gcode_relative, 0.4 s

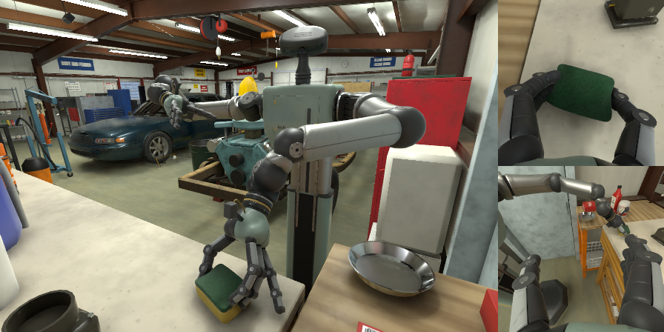R 461 -224 272, 12 93 -35, 99 -12 4, 126, tips 0 -75 145, 23 74 147, 0 74 147, -23 74 147. L 805 145 22, 73 0 -68, -5 -100 -5, 79, tips 0 51 145, 23 -40 146, 0 -45 147, -23 -100 131. Camera 1080 378 355, -81 -51 -29, -53 85 -2

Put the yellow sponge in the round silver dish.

T1 G91 G1 X-0.2 Y-0.9 Z0.0
T2 G91 G1 X-3.9 Y-25.9 Z0.1 A0.0 B0.0 C0.0 S63.3
